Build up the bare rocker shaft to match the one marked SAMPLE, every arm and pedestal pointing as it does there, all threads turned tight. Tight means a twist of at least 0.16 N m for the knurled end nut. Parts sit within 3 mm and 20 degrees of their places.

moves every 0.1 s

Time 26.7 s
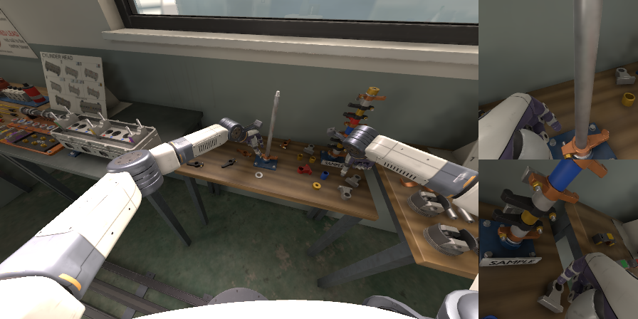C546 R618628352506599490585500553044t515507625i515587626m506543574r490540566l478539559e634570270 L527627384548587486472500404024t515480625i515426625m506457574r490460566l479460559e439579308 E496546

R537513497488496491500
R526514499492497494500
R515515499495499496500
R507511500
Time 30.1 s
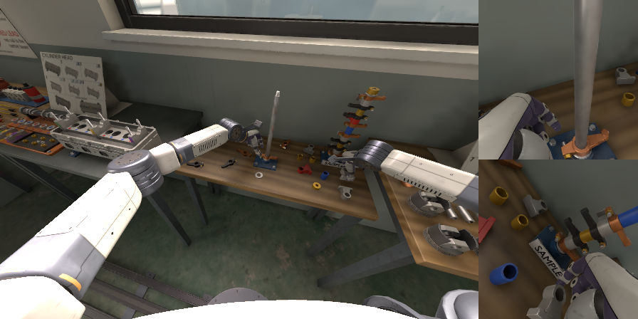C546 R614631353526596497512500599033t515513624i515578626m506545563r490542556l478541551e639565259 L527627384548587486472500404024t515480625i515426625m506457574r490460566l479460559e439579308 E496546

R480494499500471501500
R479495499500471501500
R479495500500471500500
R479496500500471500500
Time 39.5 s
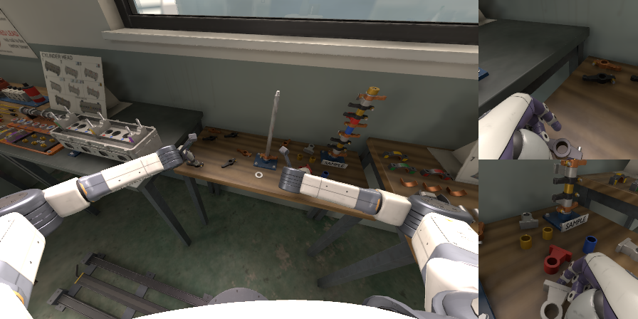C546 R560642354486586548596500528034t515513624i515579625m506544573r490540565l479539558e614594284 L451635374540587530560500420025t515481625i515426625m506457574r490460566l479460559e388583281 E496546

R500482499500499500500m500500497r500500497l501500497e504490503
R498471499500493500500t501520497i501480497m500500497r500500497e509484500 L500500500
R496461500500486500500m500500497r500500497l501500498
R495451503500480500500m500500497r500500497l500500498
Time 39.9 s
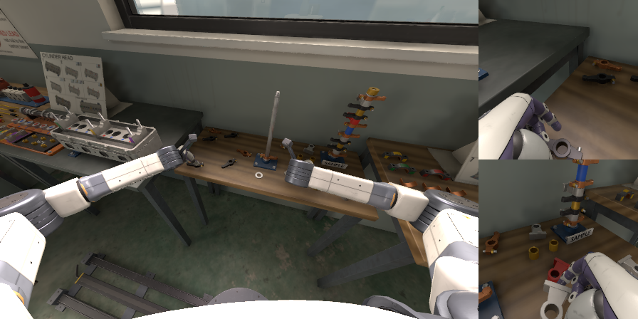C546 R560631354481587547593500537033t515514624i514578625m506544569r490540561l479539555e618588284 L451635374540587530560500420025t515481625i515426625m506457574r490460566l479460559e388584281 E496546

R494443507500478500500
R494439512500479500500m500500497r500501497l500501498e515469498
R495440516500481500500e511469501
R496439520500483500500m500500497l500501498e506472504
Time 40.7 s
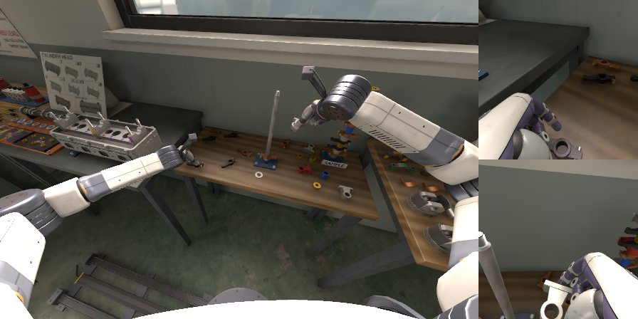C546 R554578368460587530560500580033t515514624i514578625m506545563r490541557l478541551e624565287 L451635374540587530560500420025t515481625i515426625m506457574r490460566l479460559e388583281 E496546

R492443524500486501500r500501499l500501500
R489446524500485500500
R484451523501485500500
R478459523501486500500
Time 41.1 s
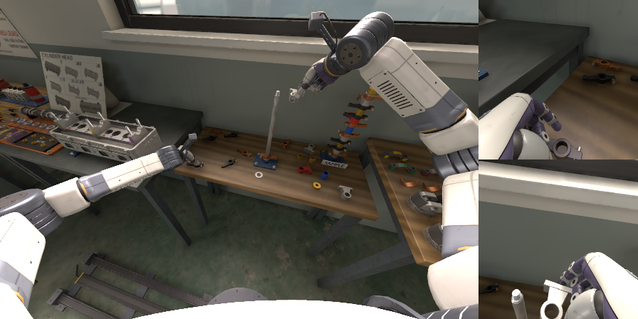C546 R548556377454587520541500591033t515514624i514578625m506545563r490542556l478542551e616558296 L451635374540587530560500420025t515481625i515426625m506457574r490460566l479460559e388583281 E496546

R473470522501487500500
R471483518500489500500
R475496512500492500500
R485501506
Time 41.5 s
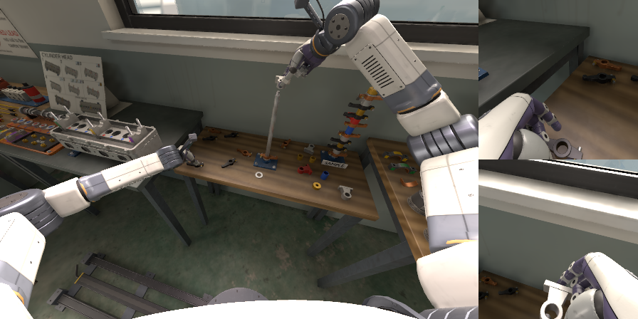C546 R537550384452587513527501596033t515514624i514578625m506545563r490542556l478542551e606553304 L451635374540587530560500420025t515481625i515426625m506457574r490460566l479460559e388583281 E496546

hold
hold
hold
R500506501501499500500e504502498 L499508502
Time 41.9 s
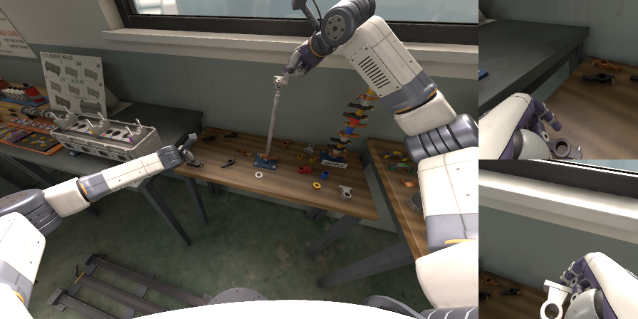C546 R537551384452587514527500596033t515514624i514578625m506545563r490542556l478542551e605554305 L451635374540586530560500420025t515481625i515426625m506457574r490460566l479460559e388583281 E496546

R500513502e506503497 L497515505
R501519501e505507496 L498518504
R501522500 L499516502t500494500i500504500
R500526500t500520497i503481497r500501499 L500512500
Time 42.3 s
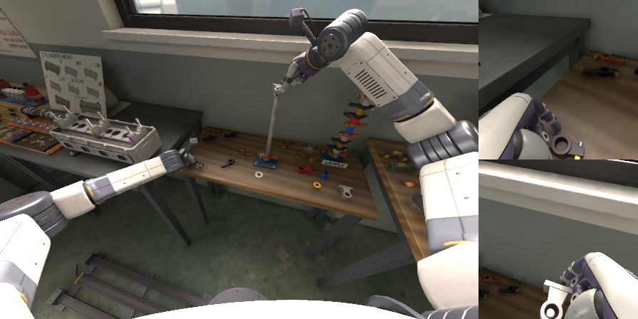C546 R537559385452587514527499596033t515514624i514578625m506545563r490542556l478542551e607556304 L450642376540587530560500420021t515478625i515428625m506457574r490460566l479460559e389586281 E496546

R500530500 L500506500t500499500i500504501
R500539500 Li500504500
R501549500 Lt500503500i500505500
R501557500 Li500506500
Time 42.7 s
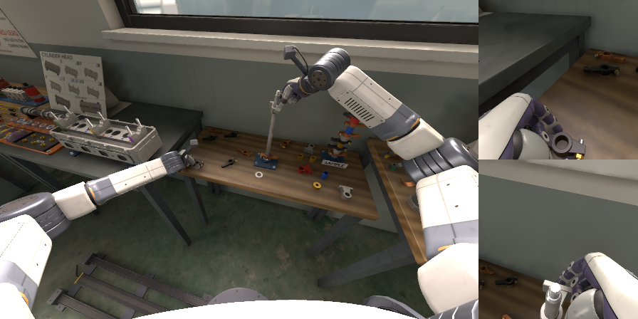C546 R537577385452587514527500596033t514514624i516578625m506545563r490543556l478542551e610565301 L450642376540587530560500420019t515479625i515432626m506457574r490460566l479460559e390587281 E496546

R501560500e507524489 Lt500493499i500506499
R501563499e506523489 Lt501488497i501509497m500500497r500500497l500500497
R501563499 Lt501487497i501509497
R501562500 Li501509497m500500497r500500497
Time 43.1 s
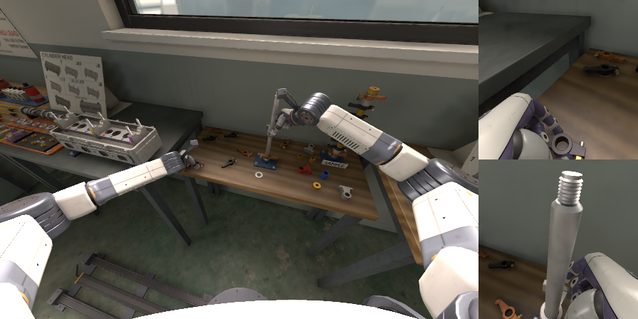C546 R537600384452587514527500596033t515514624i516579625m506545563r490543556l478542551e612576296 L450643376540587530560500420014t515475624i515435625m506457572r490460563l479460557e390587281 E496546

R501561500 L500499500t501488498i502511497m500500497r500500497l501499498
R501554500500500500500 L500496500m500500497l501499498
R501546500e497516495 L500492500i502512497m500500497r500500497l500499498
R500535500 L500487500t501487497m500500497l500500498
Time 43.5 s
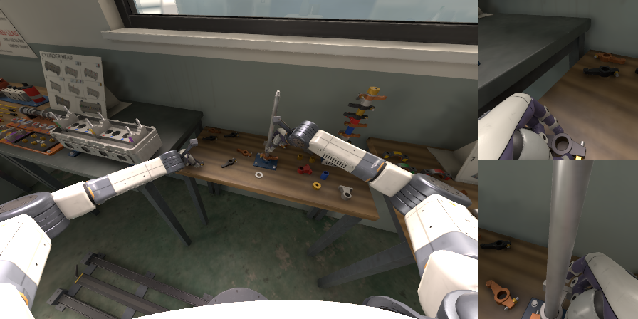C546 R537625384452587513526500596033t515514624i516578625m506545563r490543556l478542551e611585293 L450641376540587530560500420014t515475624i516435625m507457568r490460560l479459554e390586281 E496546

R501524500t501515498i501485498 L500484500i501513496m500500497r500499497l500500498
R501512500t500505500i500495500 L500484500m500500497l500499498
R501505500t500499500i500501500 L500488500t502485496i502515495r500499498l500499498e498492502
R500501500t499497500i500503500 L500494500t502483496i503517495m500499498r500499498
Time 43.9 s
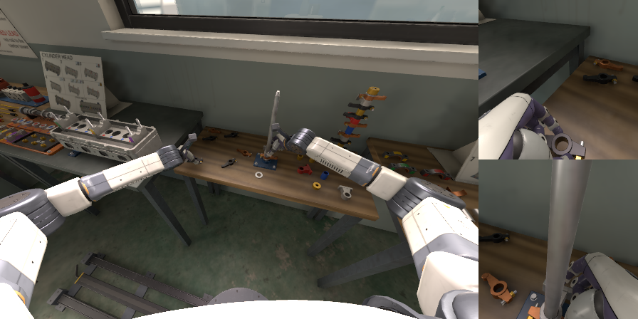C546 R537630384452587513526500596036t515512624i516580626m506545563r490543556l478542551e611588292 L450636376540587530560500420013t515475624i515435625m507456564r490459557l478458552e388584282 E496546

R500500500t499495500i500505500 L500497500
Rt500493500i500508500m500499505r500498504l501498503 Lt502483495m500499499r500499499
Rt500495500i499505500m500498507l500499503 Lr499499499
Rm500499507r500498507l500498505
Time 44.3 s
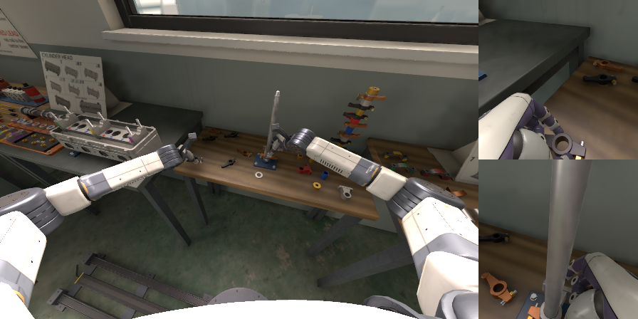C546 R537630384452587513526500596045t515506624i515587626m506543569r490541559l478541554e610588292 L450635376540587530560500420014t515474624i516435625m507455563r490458556l478458551e388583282 E496546

Rm500500506l500499503
Rt500501500r500500504
Rr500500502l501500502
R500498500m500500501r500500502 L501498499
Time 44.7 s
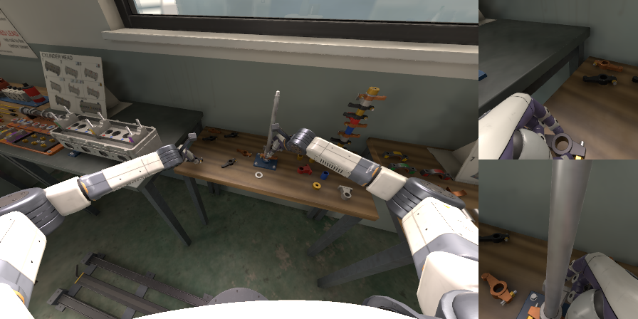C546 R537630384452587513526500596044t515506624i515587626m506543574r490540564l479539557e610588292 L450635376540587530560500420014t515474624i516435625m507455563r489457556l478458551e388583282 E496546

R503492499r500500502 L507491498
R507484497l500500502 L515481498500501500500
R519480494 L525467496500503500500
R530482491500502500500 L533457495500504500500e508484515
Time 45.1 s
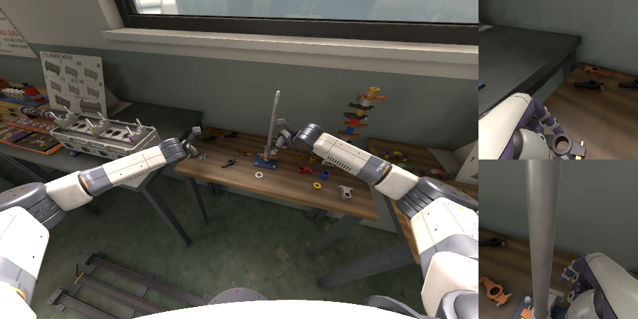C546 R541624383452587514527500596044t515506624i515587626m506543574r490540566l479539559e614585291 L456628375541586530559500419014t515474624i516435625m507455563r489457556l478458551e390581284 E496546

R538487486500509500500 L537453495500504500500e512482518
R541492483499517500500 L538452496499504500500e515481520
R544494480500524500500 L538451497499504500500e518481521
R547494479500527500500 L538451498500505500500e520480521
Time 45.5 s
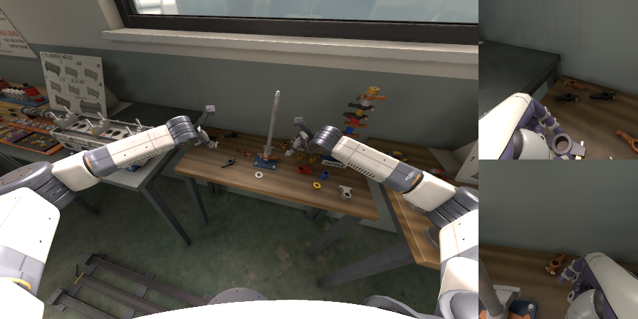C546 R560620376457587526551500586044t515506624i515587626m506543574r490540566l478539560e623582282 L474606373542587526553500415014t515474624i516435625m507455563r489457556l478458551e396574292 E496546

R551492479500529500500 L538450499500505500500e523478521
R553491479500529500500 L538451501500504500500e526477521
R552490479500528500500 L537452504500503500500e530476521
R550490480499527500500 L537452506500504500500e531475519
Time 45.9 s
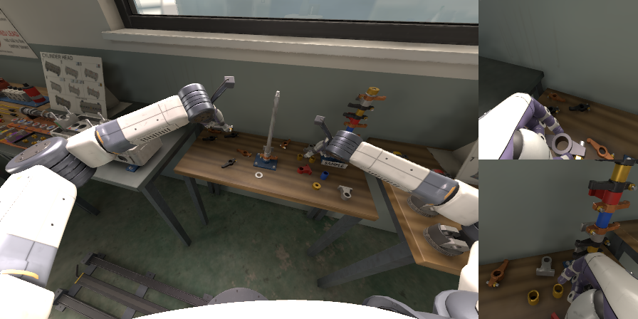C546 R582616368471586541581500558044t515506624i515587626m506543574r490540566l478539560e631578272 L490585374544587524548500412014t515474624i516435625m507455563r489457556l478458551e407564301 E496546

R541492484499522500500 L537451508500504500500e532472517
R529495489500516500500 L536452510500503500500e535471516
R516497494500509500500 L536453513500503500500e538472513
L538454515500503500500e542471511
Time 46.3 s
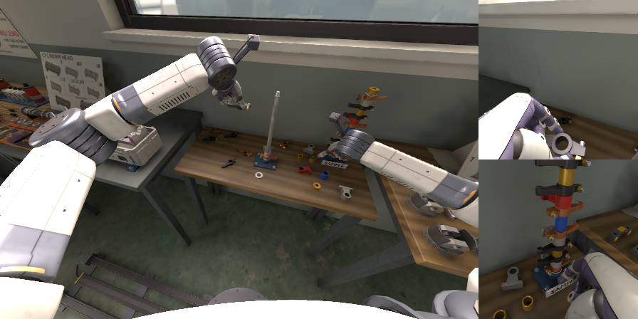C546 R593614364479586546591500541044t515506624i515587626m506543574r490540566l478539560e634575268 L505565378545587521543500410014t515474624i516435625m507455563r489457556l478458551e422552308 E496546

L539460513500503500500e544473508
L542463511501503499500e545475505
L545472507501504499500e544480502
L546481503501504500500e542479499
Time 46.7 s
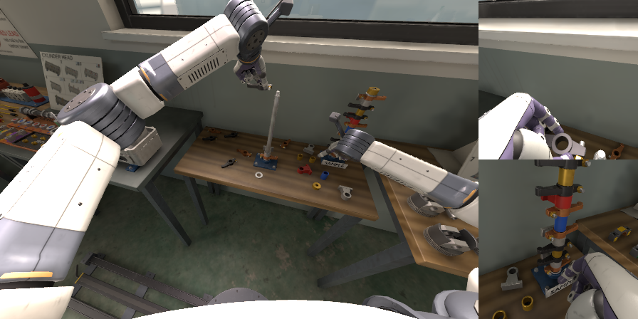C546 R593614364479586546591500541044t515506624i515587626m506543574r490540566l478539560e634575268 L523552382547586519538499408014t515474624i516435625m507455563r489457556l478458551e441542310 E496546

L540493499501503500500e534482498
L531499497501502500500e522484496
L516502497
hold
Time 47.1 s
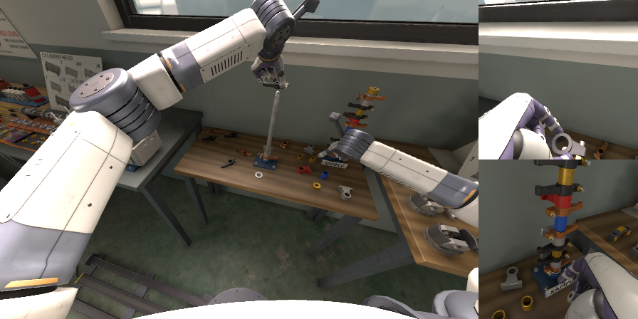C546 R593614364479586546591500541044t515506624i515587626m506543574r490540566l478539560e634575268 L534551381547587518536500407014t515474624i516435625m507455563r489457556l478458551e451536309 E496546

hold
hold
L501502500500498500500
L501506499500495500500e502495499
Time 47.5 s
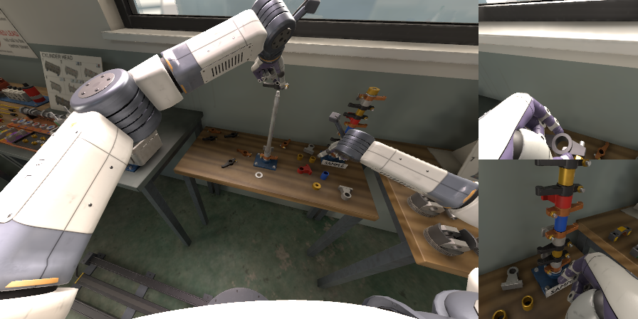C546 R593614364479586546591500541044t515506624i515587626m506543574r490540566l478539560e634575268 L534552381547586519538500408014t515474624i516435625m507455563r489457556l478458551e452536309 E496546

L501513499e499494499
L500517500500498500500e496495499
L499521500e495498500
L499523500e495503501
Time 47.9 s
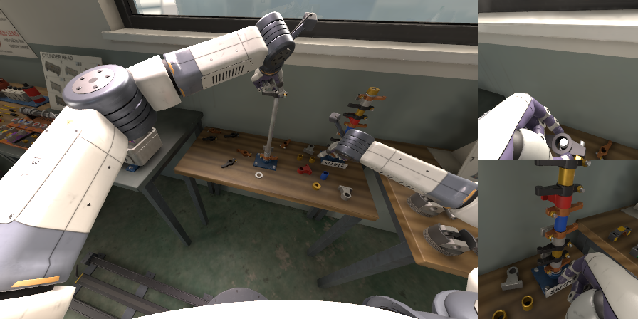C546 R593614364479586546591500541044t515506624i515587626m506543574r490540566l478539560e634575268 L534560381546586521541500409013t515474624i516435625m507455563r489457556l478458551e450534309 E496546

L500531500e495512503
R500500500 L500543499e494519504
L499552499e494526505
L499559499e495535505
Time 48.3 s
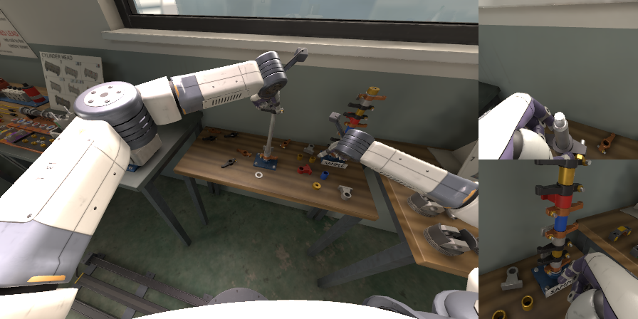C546 R593614364479586546591500541044t515506624i515587626m506543574r490540566l478539560e634574268 L534577381546586521541500409013t517474624i516435625m507455563r489457556l478458551e448541310 E496546

L499564499
L499565499
L500565499
L500562499e502542498
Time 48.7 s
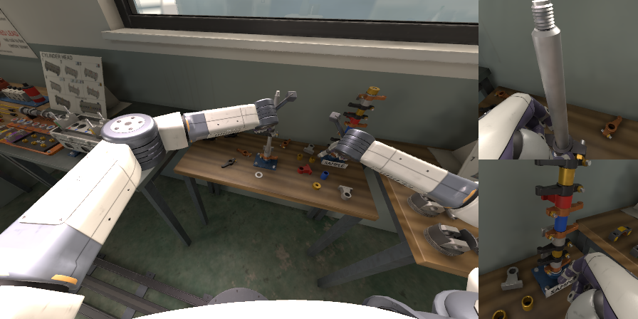C546 R593614364479586546591500541044t515506624i515587626m506543574r490540566l478539560e634575268 L534604381546586521541500409013t517474624i516435625m507455563r489457556l478458551e448557311 E496546

L500557499e502540496
L499550499e503531496
L500537498e503523496
L500525498t500488498i502513496e502519496
